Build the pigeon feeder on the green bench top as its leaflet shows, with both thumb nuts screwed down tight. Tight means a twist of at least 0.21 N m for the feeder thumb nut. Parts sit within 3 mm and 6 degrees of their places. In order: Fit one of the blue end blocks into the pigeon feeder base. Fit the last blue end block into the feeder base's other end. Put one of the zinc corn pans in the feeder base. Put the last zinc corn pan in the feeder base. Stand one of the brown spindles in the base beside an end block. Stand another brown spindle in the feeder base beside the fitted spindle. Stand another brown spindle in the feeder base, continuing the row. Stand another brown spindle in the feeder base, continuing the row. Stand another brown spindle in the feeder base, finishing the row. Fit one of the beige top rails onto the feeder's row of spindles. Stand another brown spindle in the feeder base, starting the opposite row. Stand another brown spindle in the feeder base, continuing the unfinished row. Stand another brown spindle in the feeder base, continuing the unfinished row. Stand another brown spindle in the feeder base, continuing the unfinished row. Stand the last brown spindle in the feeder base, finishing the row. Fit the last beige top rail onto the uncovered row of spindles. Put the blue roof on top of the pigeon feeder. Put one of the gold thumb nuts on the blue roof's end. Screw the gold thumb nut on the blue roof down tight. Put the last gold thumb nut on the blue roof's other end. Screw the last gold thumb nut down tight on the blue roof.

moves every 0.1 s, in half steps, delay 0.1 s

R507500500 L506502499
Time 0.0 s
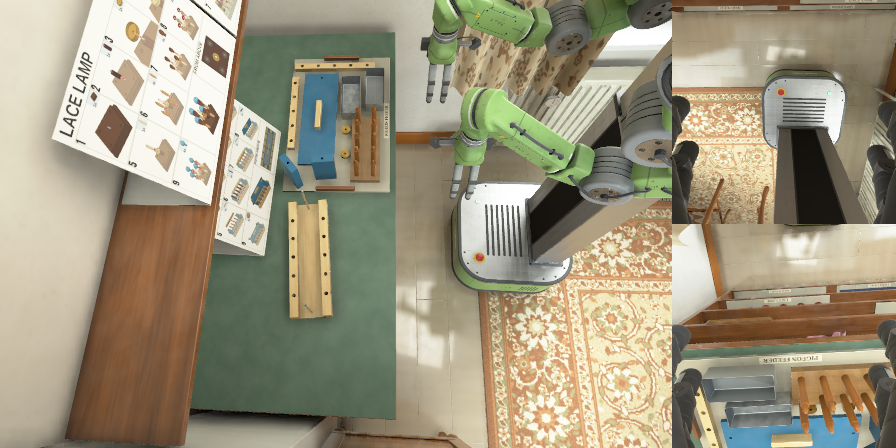C570 R549750443500600500492500400126t518426647i518574647m482574647r482426647e626715445 L559750372500600500508500600126t518574647i518426647m482426647r482574647e631715346

R507506500 B502503503
B505509510
B511519520
B516529530
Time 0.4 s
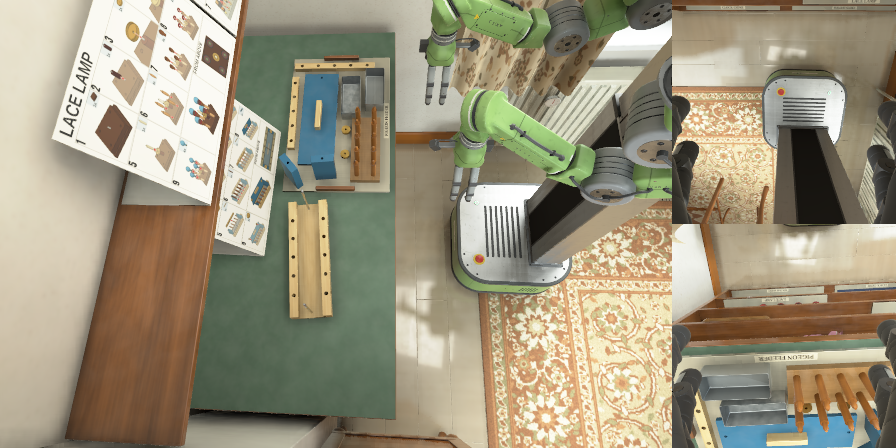C570 R548750440500600499494499400126t518426647i518574647m482574647r482426647e625715443 L558750369500600499506501600126t518574647i518426647m482426647r482574647e631715345

B521538539
B525546547
B528553554
B530558559
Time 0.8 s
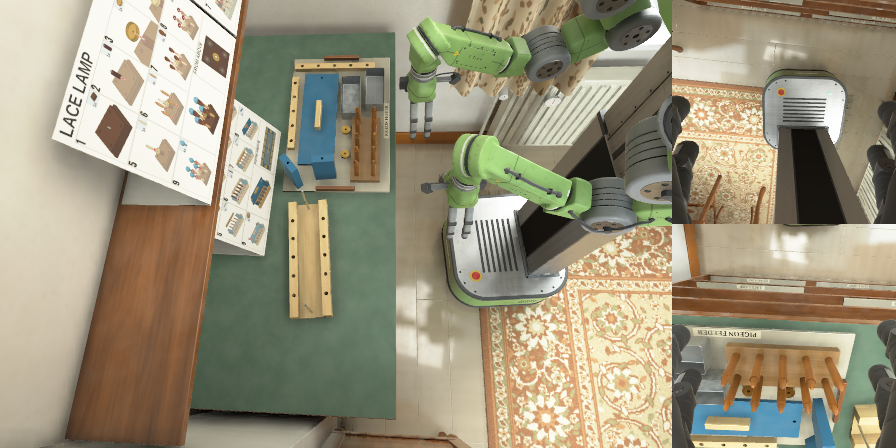C570 R532750411500600500505500400126t518426647i518574647m482574647r482426647e611715426 L551750342500600500495500600126t518574647i518426647m482426647r482574647e627715329

B532562563
B533563564
B532563564
B531561563
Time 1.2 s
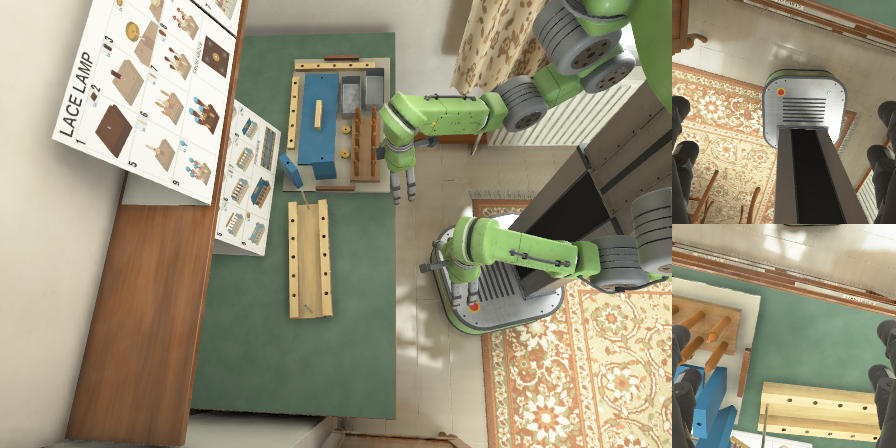C570 R517750364500600500523500403126t518426647i518574647m482574647r482426647e592715394 L548750300500600500477500597126t518574647i518426647m482426647r482574647e625715301

B530558560
B528553555
B525547547
B521539539
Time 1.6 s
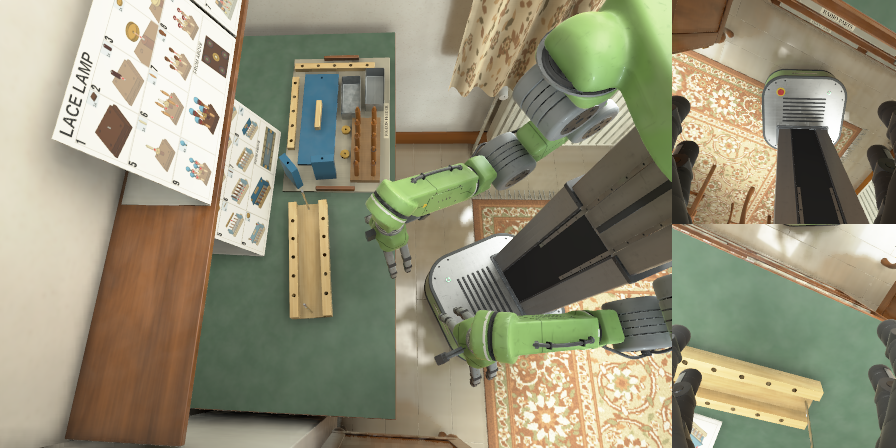C570 R511750314500600501540500408126t518426647i518574647m482574647r482426647e578715353 L553750256500600501460500592126t518574647i518426647m482426647r482574647e629715269

B517530531
B511520521
B506510511
hold
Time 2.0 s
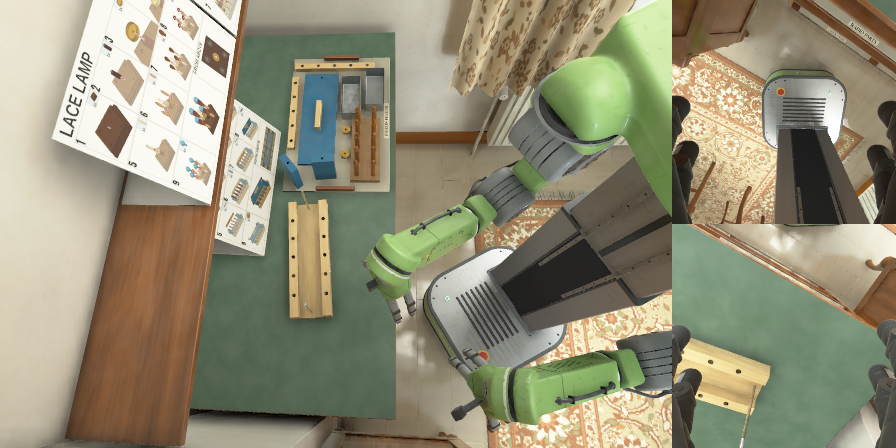C570 R511750296500600501546501411126t518426647i518574647m482574647r482426647e576715341 L557750241500600501454500589126t518574647i518426647m482426647r482574647e632715259

hold
L505502508
hold
hold
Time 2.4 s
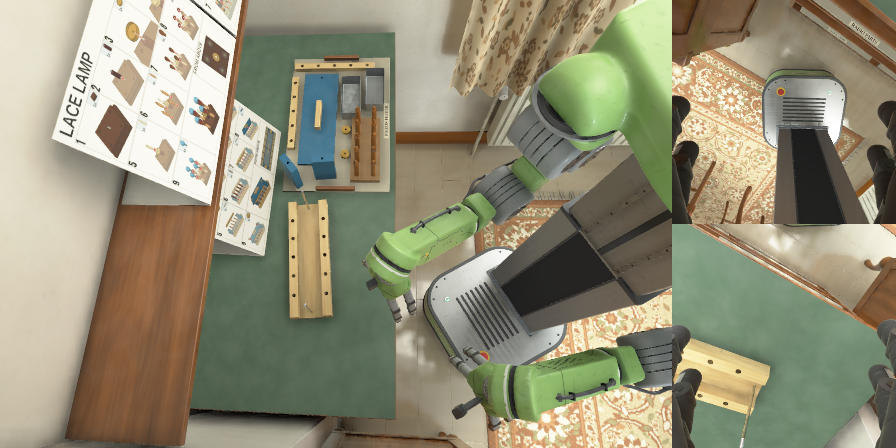C570 R511750298500600500546500411126t518426647i518574647m482574647r482426647e575715340 L557750243500600500454500589126t518574647i518426647m482426647r482574647e632715259

hold
hold
hold
hold
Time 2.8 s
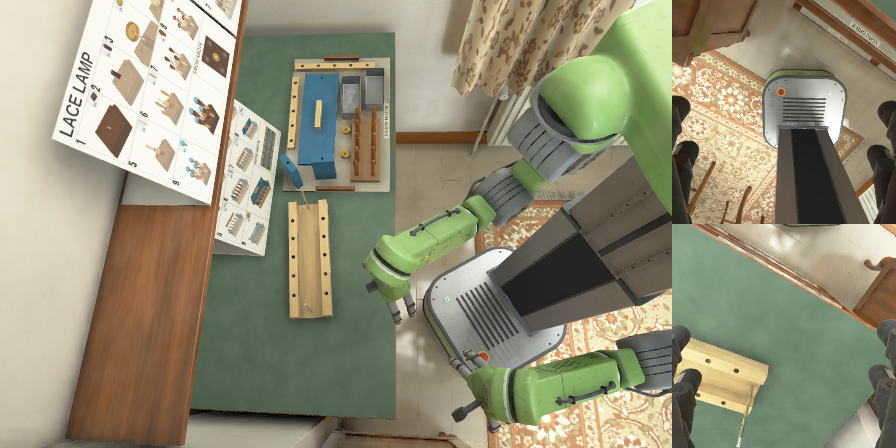C570 R511750297500600500546500411126t518426647i518574647m482574647r482426647e575715339 L556750242500600500454500589126t518574647i518426647m482426647r482574647e632715259

R485500493t500504500i500496500m500496500r500504500
R464502485t500509500i500491500m500491500r500509500
R444504499500504500500t500512500i500489500m500489500r500511500 L504504500
R437508527500508500500t500510500i500489500m500489500r500511500
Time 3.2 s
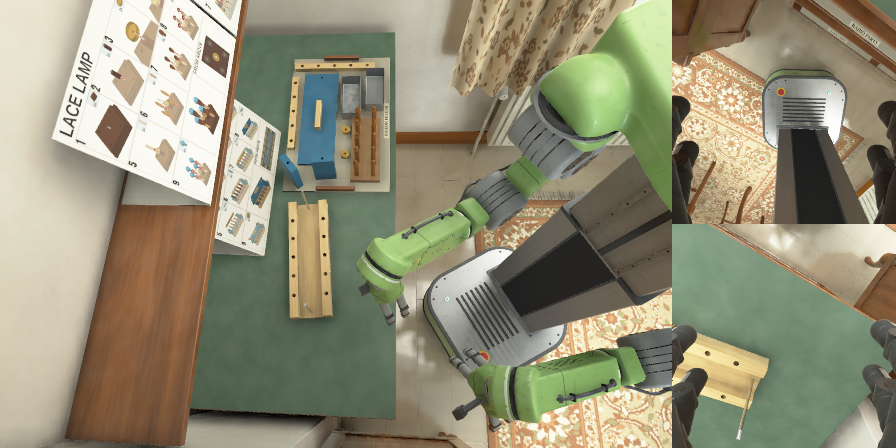C570 R504750295501600500545500411114t518435647i518565647m482565647r482435647e569715336 L557750242500600500454500589126t518574647i518426647m482426647r482574647e631715259

R436510569499512502500t500507500i500489500m500489500r500511500
R442512605499514502500t500505500i500489500m500489500r500511500
R453512630501516503500t500505500i500489500m500489500r500511500
R461514636502516501500t500506500i500489500m500489500r500511500e455504519
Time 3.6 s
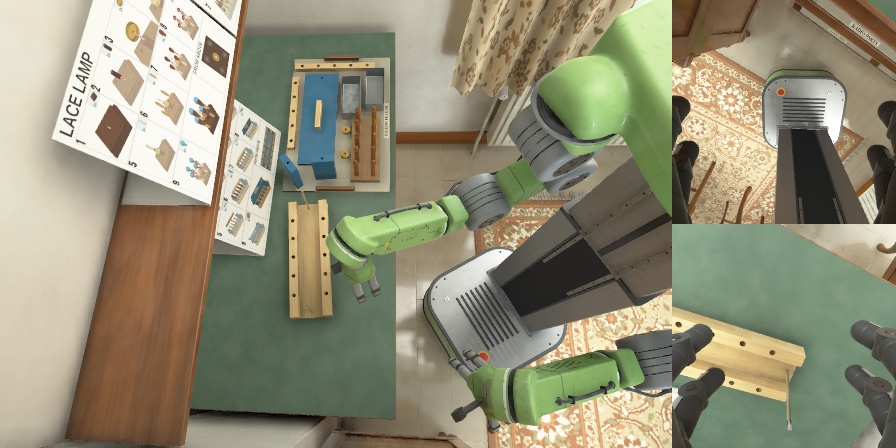C570 R492752310501600500538500408094t518443647i518553647m482553647r482447647e564715337 L556750242500600500454500589126t518574647i518426647m482426647r482574647e632715259

R464516638502516501500t500507500i500489500m500489500r500511500e456498522
R465516636502516501500t500508500i500489500m500489500r500511500e450498523
R467514637503516502500t500509500i500489500m500489500r500511500e447504526
R470514637503516502500t500509500i500488500m500488500r500512500e443506528
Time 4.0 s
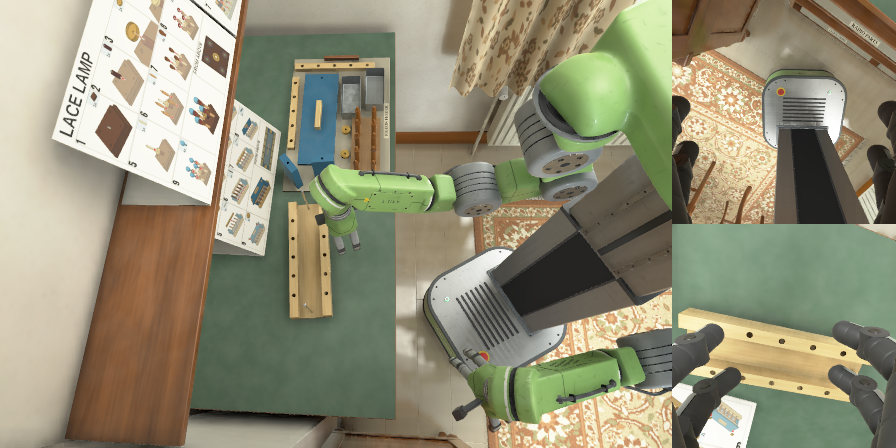C570 R484754337501600500528500404073t518452647i518540647m482540647r482460647e562715344 L557750242500600500454500589126t518574647i518426647m482426647r482574647e632715259

R472516638503516502500t500509500i500495500m500495500r500505500e438502532
R472516640502518501500t500509500i500495500m500495500r500505500
R473518639502518501500t500511500
R473520636502516501500t500506499i500488498m500488498r500512498
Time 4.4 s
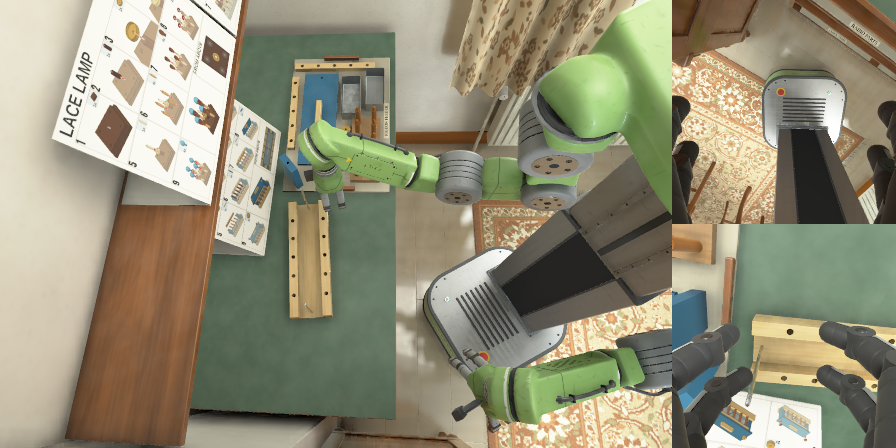C570 R477757365501600500516500401053t518463647i518532647m482532647r482468647e555715351 L556750242500600500454500589126t518574647i518426647m482426647r482574647e632715259

R473524631501516503500t500502499i500498499m500498499r500502499
R475528621501514503500t500504499i500496499m500496499r500504499
R483528593501512503500t500502501i500504501m500504501r500496501
R490522562501508503500t500502501
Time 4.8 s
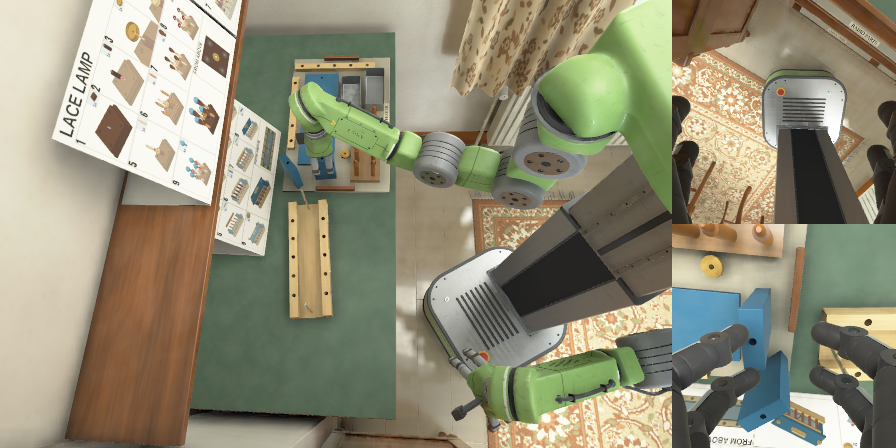C570 R470763391501600499506499400041t518469646i518527646m482527646r482473646e545715362 L556750242500600500454500589126t518574647i518426647m482426647r482574647e632715259

R498512529
R504504509502502501500
hold
hold
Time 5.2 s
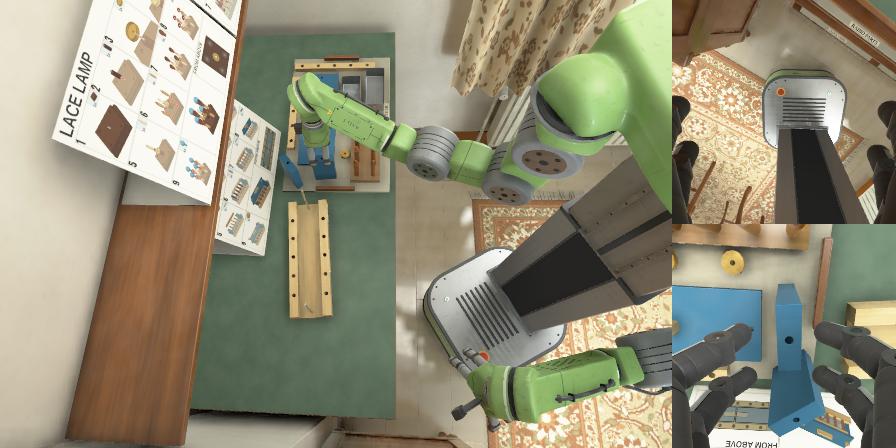C570 R469765397500600500503500400043t518470647i518529647m482529647r482471647e542716366 L556750242500600500454500589126t518574647i518426647m482426647r482574647e632715259

R504516493
R504536490502500501500
R502552492
R505560496
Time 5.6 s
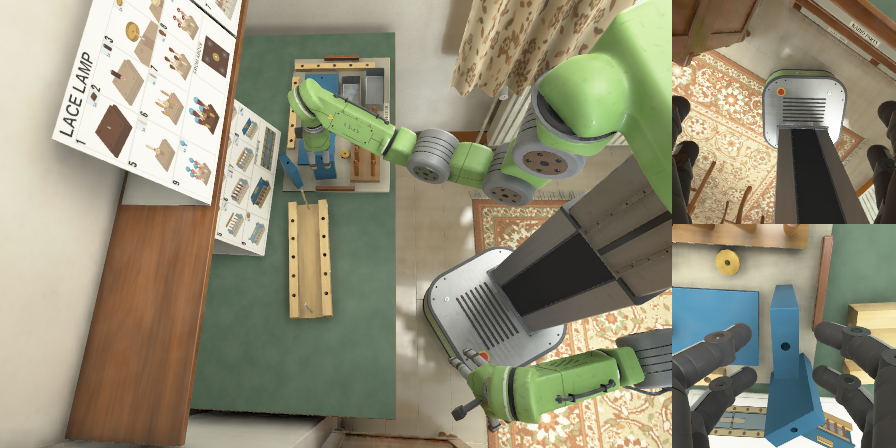C570 R469770395500600500503500400043t518470647i518529647m482529647r482471647e542718366 L556750242500600500454500589126t518574647i518426647m482426647r482574647e632715259

R506560499
R506558499
R506544499
R506532499
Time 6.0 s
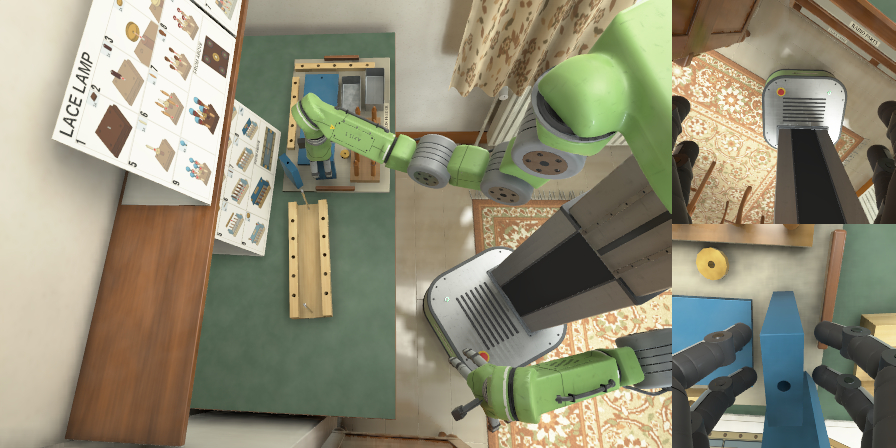C570 R469782395500600500503500400043t518470647i518529647m482529647r482471647e543723365 L556750242500600500454500589126t518574647i518426647m482426647r482574647e632715259

R506516499
hold
hold
Rt500504500i500497500m500497500r500504500
Rt500506500i500494500m500494500r500506500
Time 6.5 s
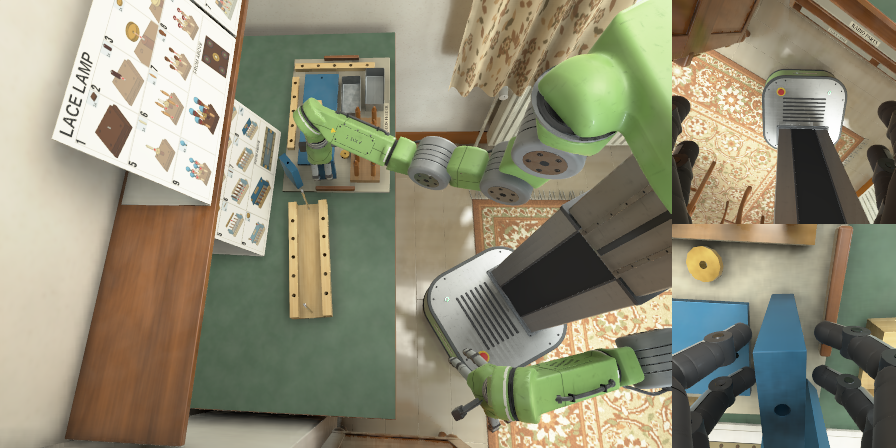C570 R469785395500600500503500400043t518470647i518529647m482529647r482471647e543724365 L556750242500600500454500589126t518574647i518426647m482426647r482574647e632715259

Rt500506500
Rt500506500i500494500m500494500r500506500
Rt500506500i500494500m500494500r500506500
Rt500506500i500494500m500494500r500506500
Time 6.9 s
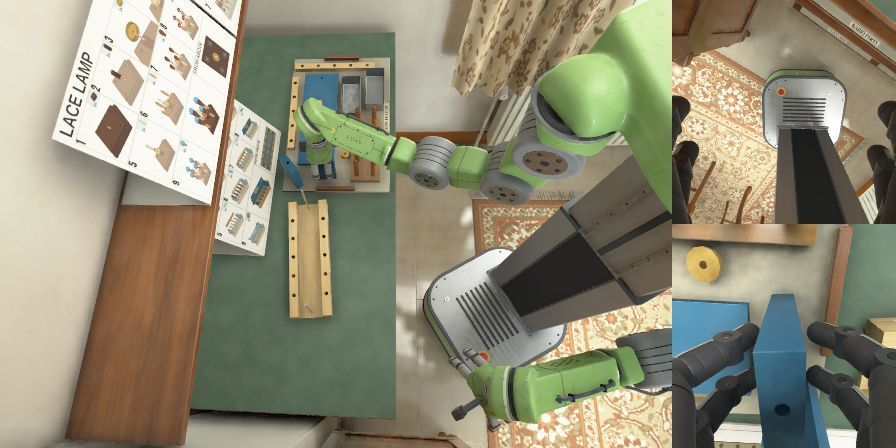C570 R469785395500600500503500400029t518478647i518523647m482523647r482477647e543724365 L556750242500600500454500589126t518574647i518426647m482426647r482574647e632715259

Rt500506500i500494500m500494500r500506500
Rt500506500i500494500m500494500r500506500
Rt500501500i500499500m500497500r500506500
Rt500507497i500491496m500491496r500509496
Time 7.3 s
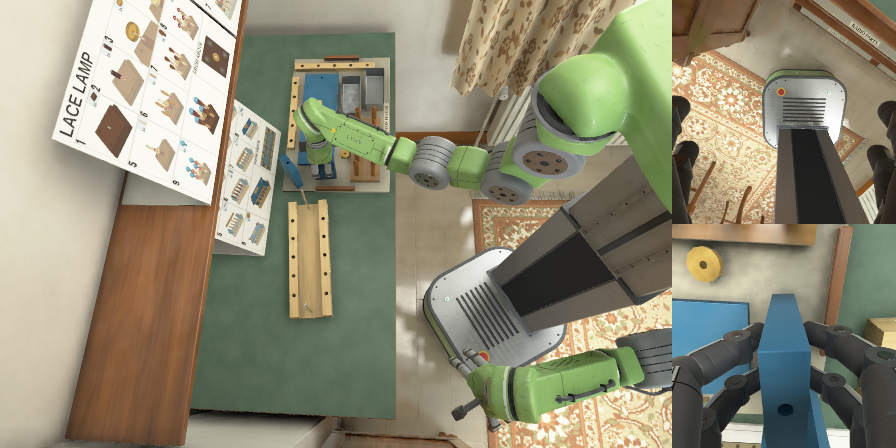C570 R469785395500600500503501400019t518483648i518518648m482518648r482483648e543724365 L556750242500600500454500589126t518574647i518426647m482426647r482574647e632715259

Rt500517492i500476489m500477489r500522489
Rt500525487i500465481m500465481r500533481
Rt500526486i500463479m500464479r500535479
hold
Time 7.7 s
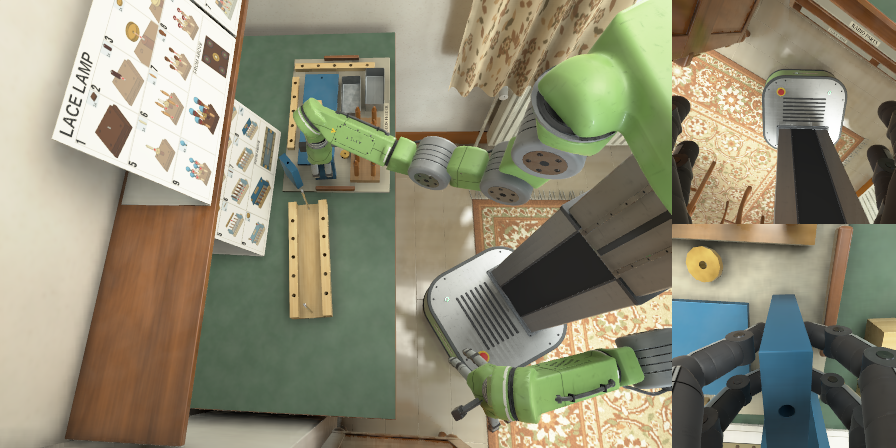C570 R469785395500600500503500400016t518485646i518517646m482516646r482485646e543724365 L556750242500600500454500589126t518574647i518426647m482426647r482574647e632715259

hold
Rr500534481
hold
R509498501
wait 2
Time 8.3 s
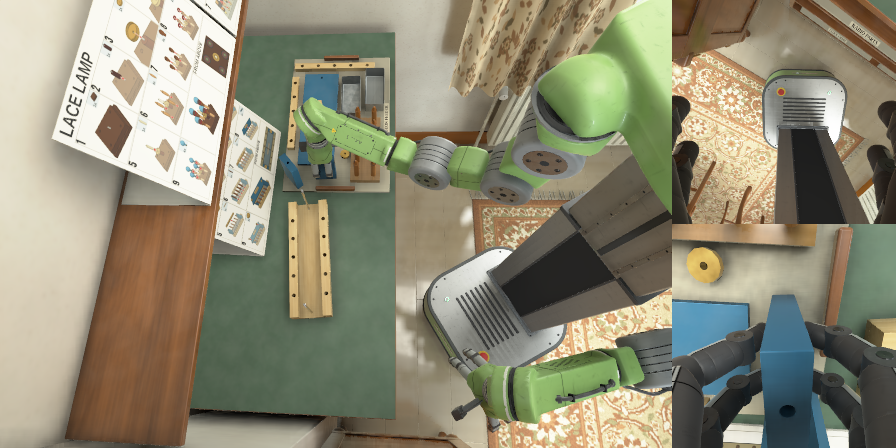C570 R469785395500600500503500400015t518485646i518517646m482516646r482485646e544725365 L556750242500600500454500589126t518574647i518426647m482426647r482574647e632715259

R506498499
hold
R506498499
R506486499
R505470496
R505446480
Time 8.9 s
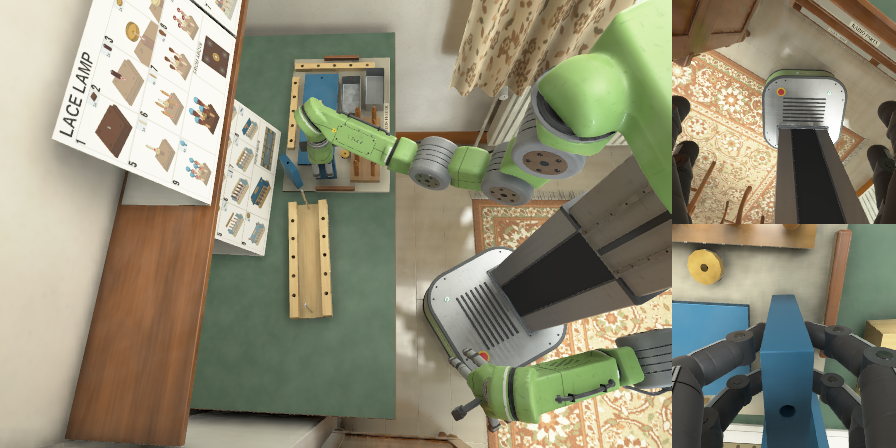C570 R469784395500600500503500400015t518485646i518517646m482516646r482485646e544724365 L556750242500600500454500589126t518574647i518426647m482426647r482574647e632715259

R508428456
R509420424499498497500
R510424396
R508434376499498497500
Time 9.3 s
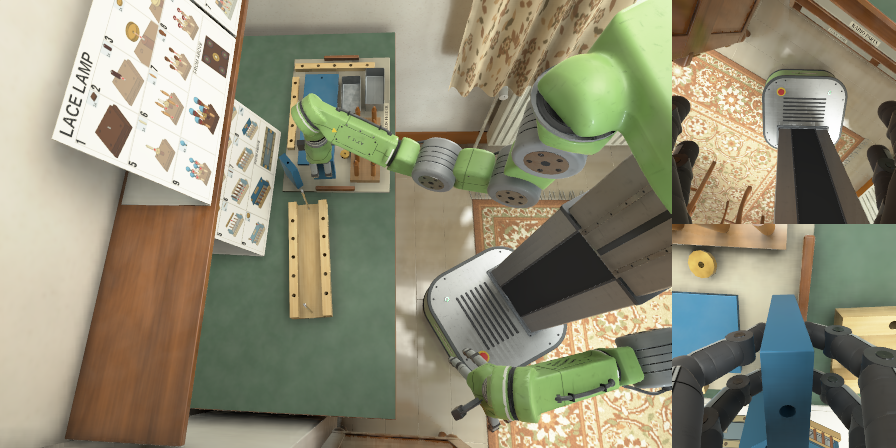C570 R469771387499600501503501400015t518485646i518517646m482516646r482485646e545721361 L556750242500600500454500589126t518574647i518426647m482426647r482574647e632715259

R505444369499498497500
R498450365
R494454365
R491456365
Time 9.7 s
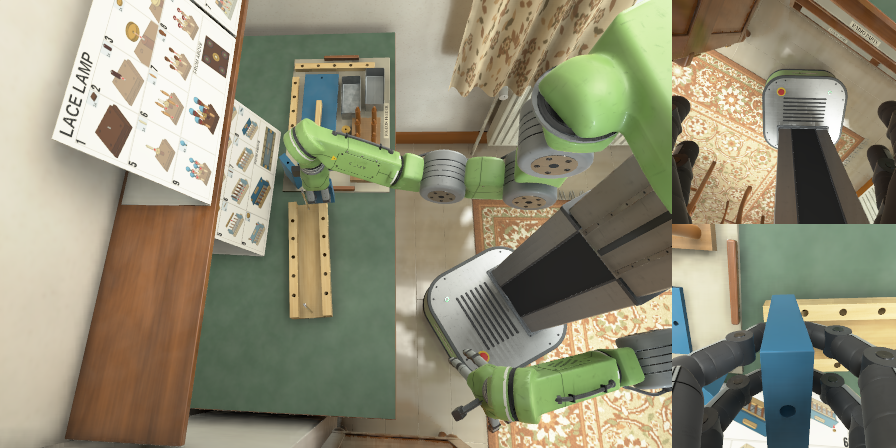C570 R469757358500600501504501400015t518485646i518517646m482516646r482485646e546716349 L556750242500600500454500589126t518574647i518426647m482426647r482574647e632715259

R489460366497500501500
R487462365499500502500
R487464365499500502500
R488468363
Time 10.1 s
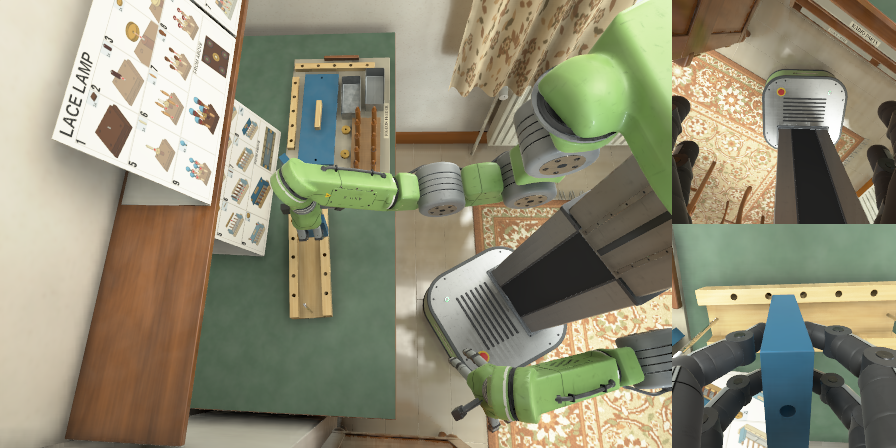C570 R465749330500600501504501400015t518485646i518517646m482516646r482485646e541711339 L556750242500600500454500589126t518574647i518426647m482426647r482574647e632715259

R490476364
R490484367499500502500
R493494374
R499504403
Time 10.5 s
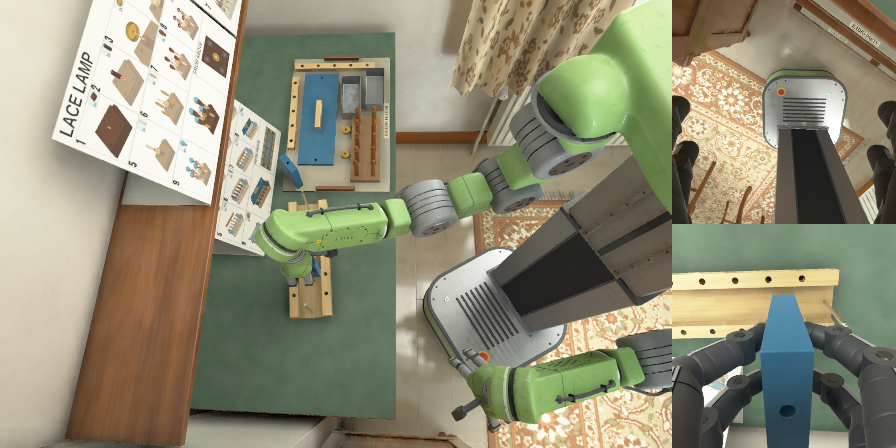C570 R461745306500600501504501400015t518485646i518517646m482516646r482485646e535708330 L556750242500600500454500589126t518574647i518426647m482426647r482574647e632715259

R505508435497500501500
R508506472
hold
hold
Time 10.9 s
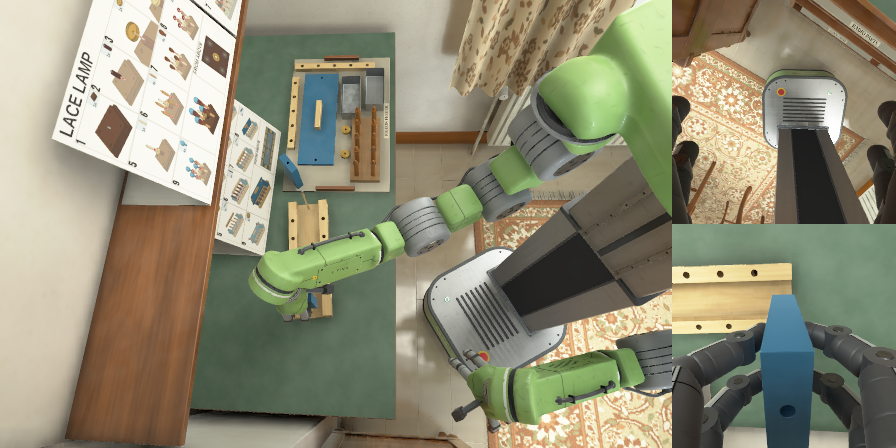C570 R460747290500600501504501400015t518485646i518517646m482516646r482485646e532708322 L556750242500600500454500589126t518574647i518426647m482426647r482574647e632715259

R507500507
hold
hold
hold
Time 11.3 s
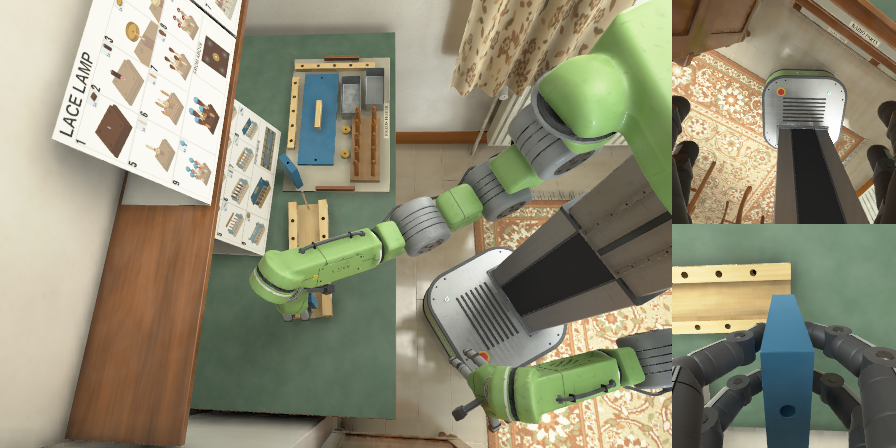C570 R460747290500600500504500400015t518485646i518517646m482516646r482485646e532708322 L556750242500600500454500589126t518574647i518426647m482426647r482574647e632715259

hold
hold
R509498508
hold
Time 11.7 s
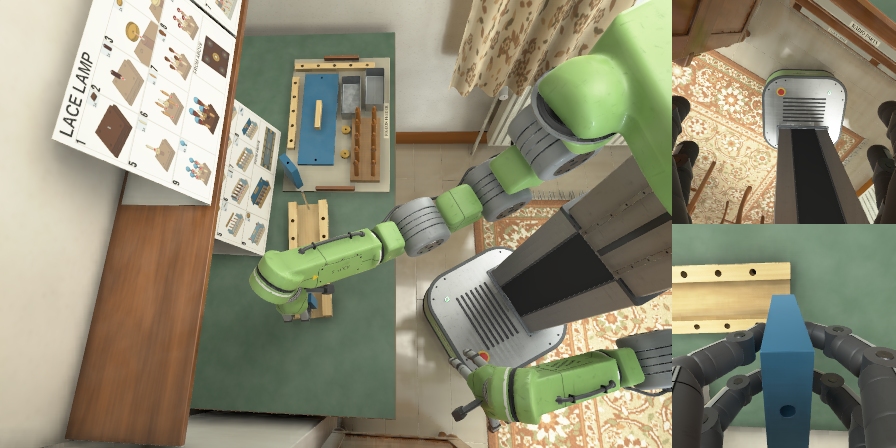C570 R460747290500600500504500400015t518485646i518517646m482516646r482485646e532708322 L556750242500600500454500589126t518574647i518426647m482426647r482574647e632715259

hold
hold
R507504507498498499500
R505510510497496498500
R505514510
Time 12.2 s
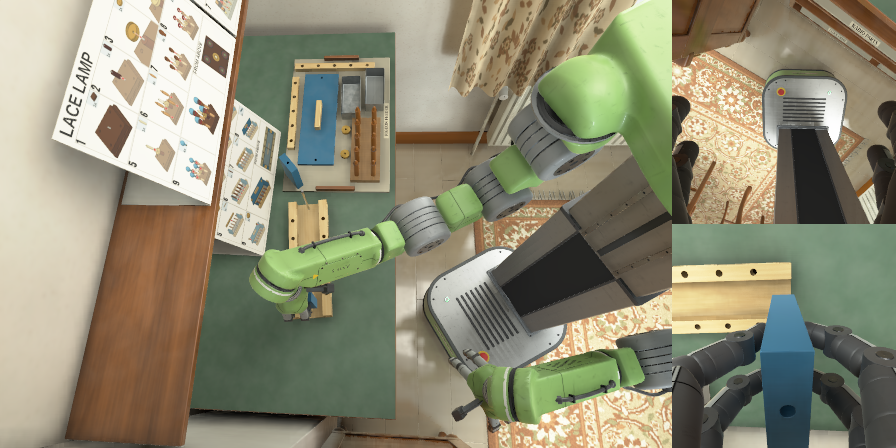C570 R460748290500600499505499400015t518485646i518517646m482516646r482485646e531709323 L556750242500600500454500589126t518574647i518426647m482426647r482574647e632715259

R506516509
R509518505
R509520505
R510520504
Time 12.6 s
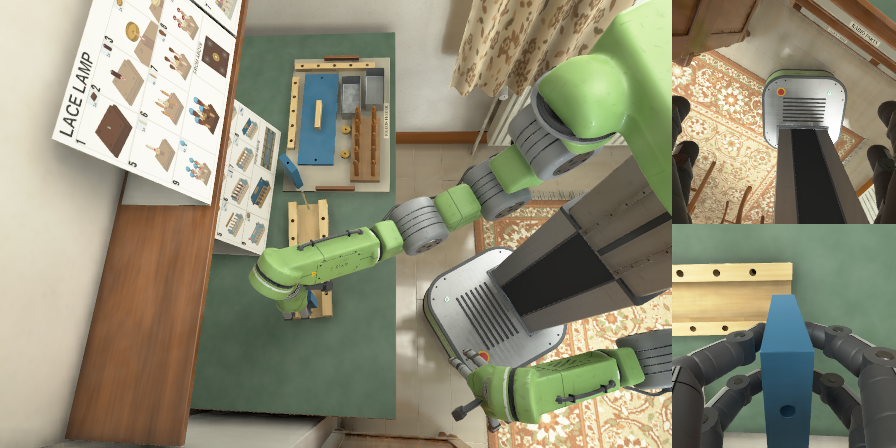C570 R459751291501600499506499400015t518485646i518517646m482516646r482485646e531711323 L556750242500600500454500589126t518574647i518426647m482426647r482574647e632715259

R510518504
R507510504
R509504505
Re475458487
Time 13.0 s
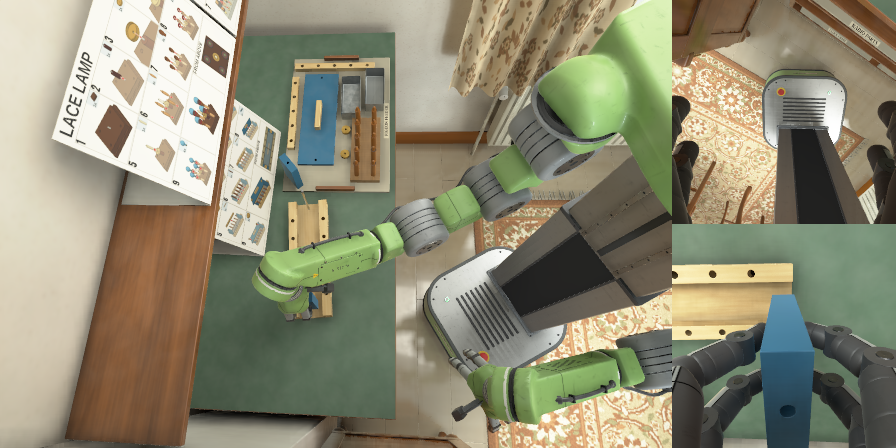C570 R459755291501600499506499400015t518485646i518517646m482516646r482485646e532713323 L556750242500600500454500589126t518574647i518426647m482426647r482574647e632715259

Re475458487
hold
hold
R507524504
R507550504
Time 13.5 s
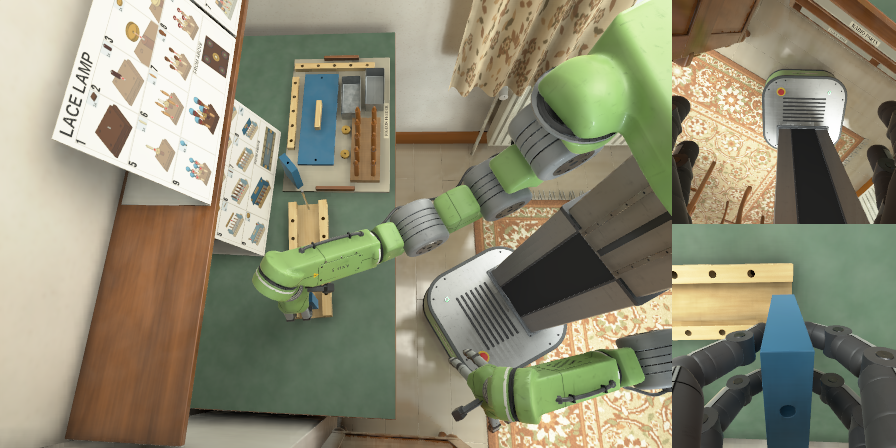C570 R459755291500600499506499400015t518485646i518517646m482516646r482485646e532713323 L556750242500600500454500589126t518574647i518426647m482426647r482574647e632715259

R509574505t500524487i500463478
R507580504
R507578504
R507564504
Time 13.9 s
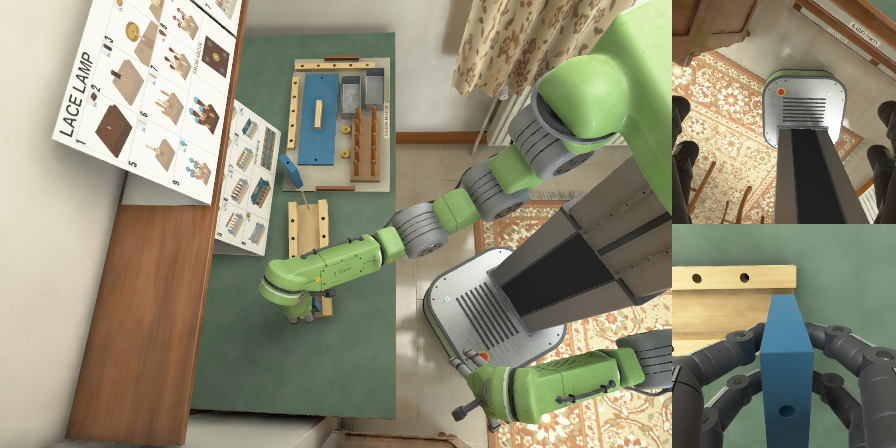C570 R459772291501600499506499400015t518485646i518517646m482516646r482485646e533721324 L556750242500600500454500589126t518574647i518426647m482426647r482574647e632715259

R509544505
R510526504
R507512504
hold
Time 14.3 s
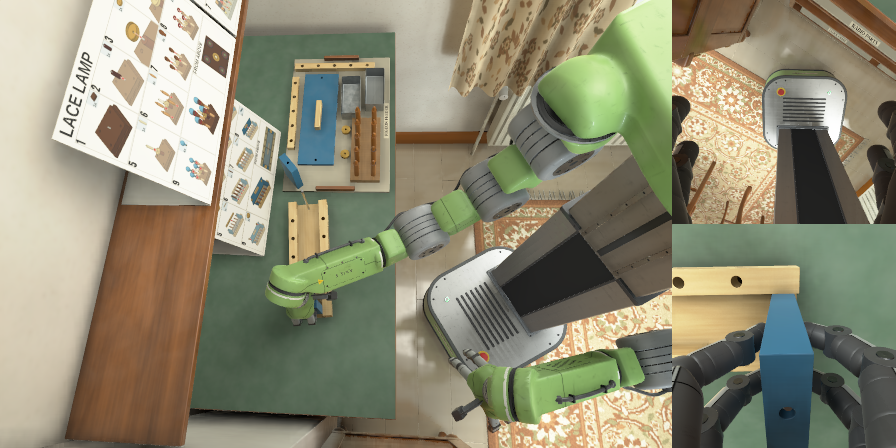C570 R459778291501600499506499400015t518485646i518516646m482516646r482485646e534724324 L556750242500600500454500589126t518574647i518426647m482426647r482574647e632715259

hold
hold
R509500505
R509496505
hold
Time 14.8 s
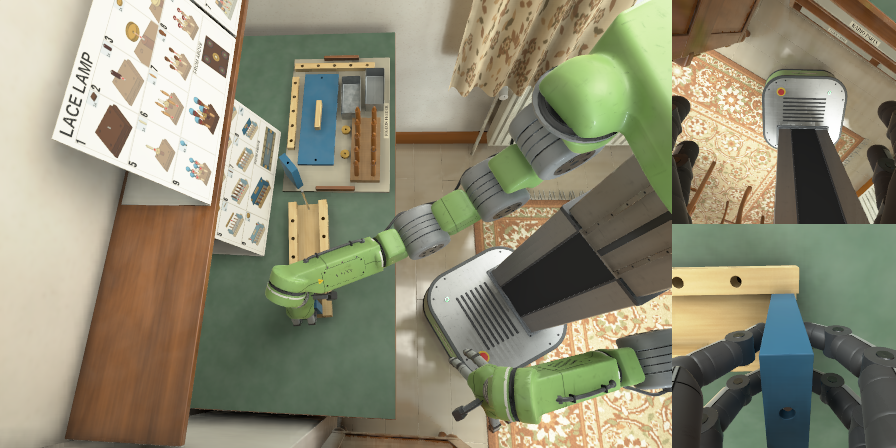C570 R459778291501600499506498400015t518485646i518516646m482516646r482485646e534724324 L557750242500600500454500589126t518574647i518426647m482426647r482574647e632715259

R510496504
R510498504
R510502504
R508506502
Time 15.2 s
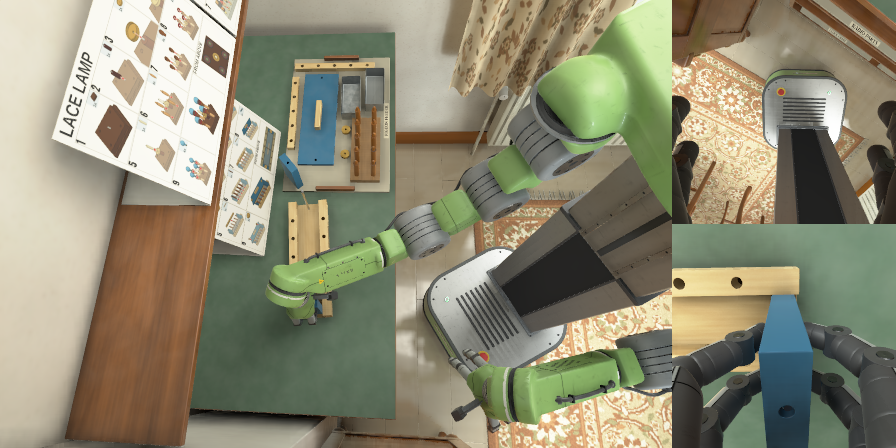C570 R459778291501600499506499400015t518485646i518516646m482516646r482485646e534724324 L556750242500600500454500589126t518574647i518426647m482426647r482574647e632715259

R508506502
hold
hold
R509502505
R509496505
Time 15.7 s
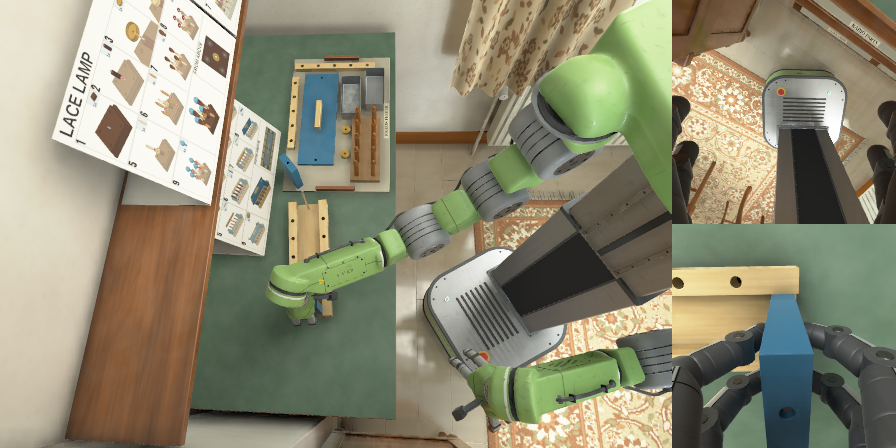C570 R459778291500600499506499400015t518485646i518516646m482516646r482485646e534724324 L557750242500600500454500589126t518574647i518426647m482426647r482574647e632715259

R507496504
R505496503
R505500503
R505502503
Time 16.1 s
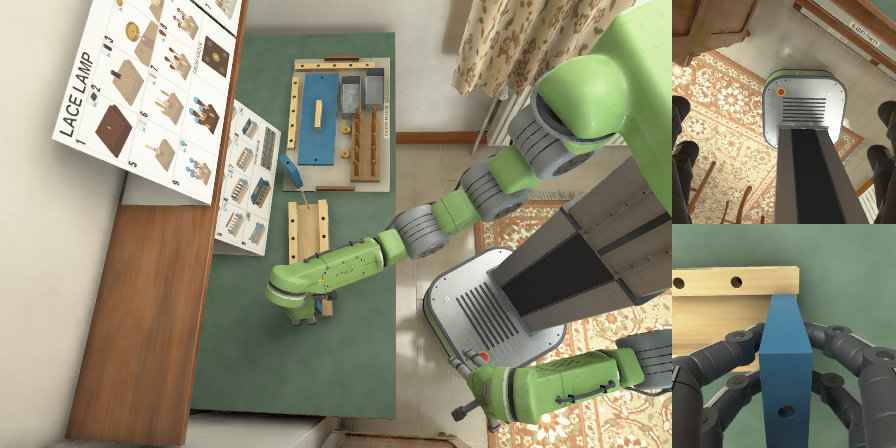C570 R459778291501600499506499400015t518485646i518516646m482516646r482485646e534724324 L556750242500600500454500589126t518574647i518426647m482426647r482574647e632715259

R505504503
R505504503
R507504504
hold
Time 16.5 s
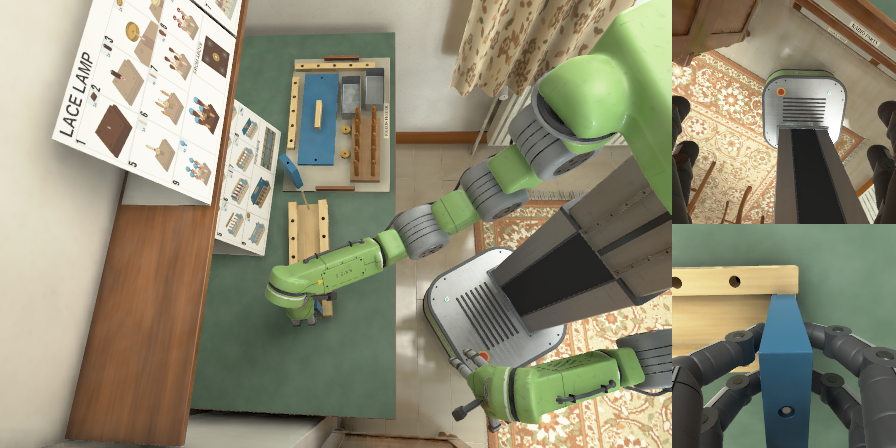C570 R459779291501600499506499400015t518485646i518516646m482516646r482485646e534724324 L556750242500600500454500589126t518574647i518426647m482426647r482574647e632715259

Re466452486
hold
R507500504
R507510504
R507522504
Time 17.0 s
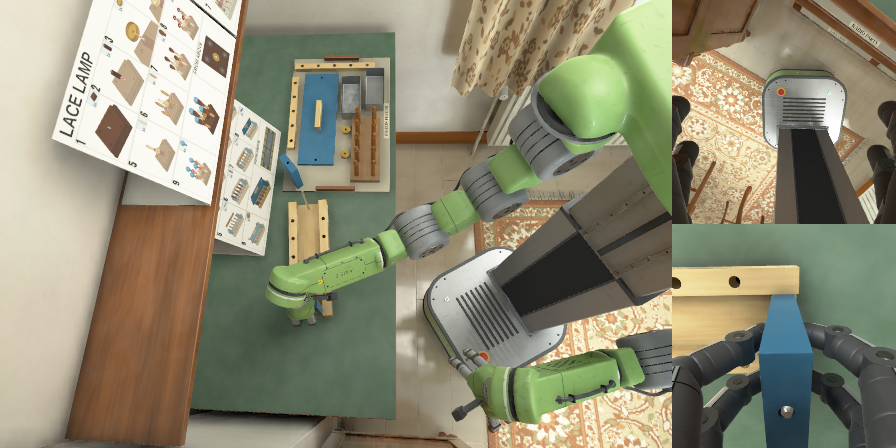C570 R459779291501600499506499400015t518485646i518516646m482516646r482485646e534724324 L556750242500600500454500589126t518574647i518426647m482426647r482574647e632715259

R507528504
R507526504t500519492i500471486m500472486r500526487
R507514504t500506498i500490497m500490497r500510497
R507504504t500499500i500501500m500501500r500499500
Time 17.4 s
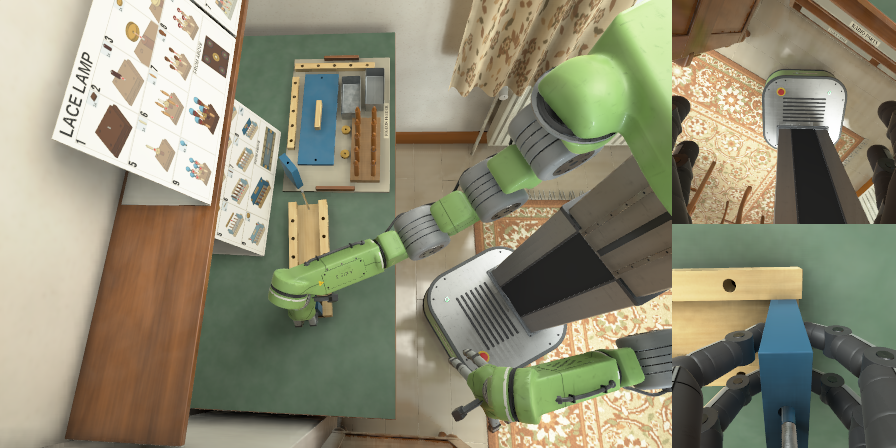C570 R459785291501600499506499400016t518485646i518517646m482516646r482485646e534725324 L556750242500600500454500589126t518574647i518426647m482426647r482574647e632715259

Rt500499500m500501500
Rt500499500i500501500m500501500r500499500
Rt500498500i500501500m500501500r500498500e464452482
Rt500494500i500505500m500505500r500494500e464452482
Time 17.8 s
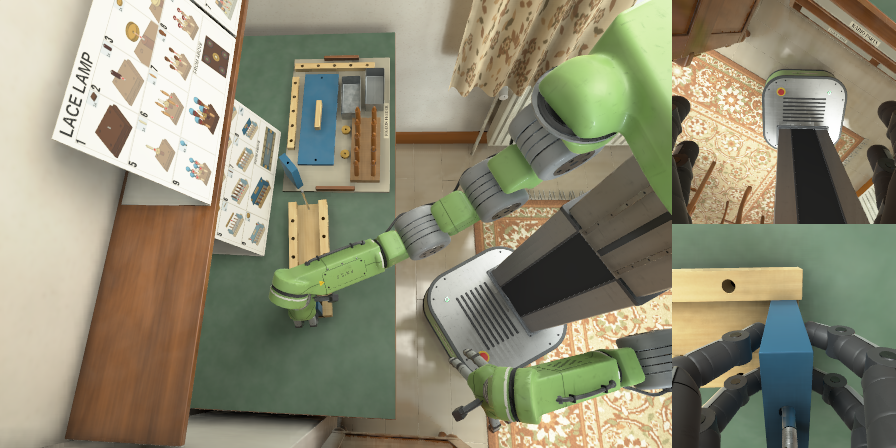C570 R459785291501600499506499400020t518483647i518519647m482519647r482482646e534726324 L557750242500600500454500589126t518574647i518426647m482426647r482574647e632715259

Rt500494500i500506500m500506500r500493500e464452482
Ri500504500m500504500r500495500e464452482
Rr500498500e464452482
R505494503
